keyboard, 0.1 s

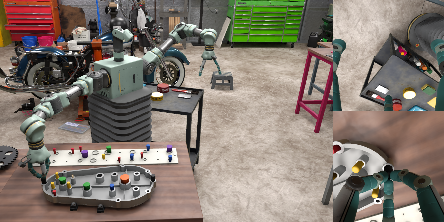R -537 824 1073, 0 100 0, -63 0 78, 5, tips 0 -10 146, 11 6 146, -9 5 147. L 284 609 1935, 0 100 0, -66 0 -75, 142, tips 0 82 147, 71 -41 147, -71 -41 147. Base. Camera 1909, 1 42 91, 100 -1 0

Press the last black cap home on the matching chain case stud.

R> d1 f4 w1 x5 thumb 0 2 0 index -1 -1 0 middle 1 -1 0 L> w1
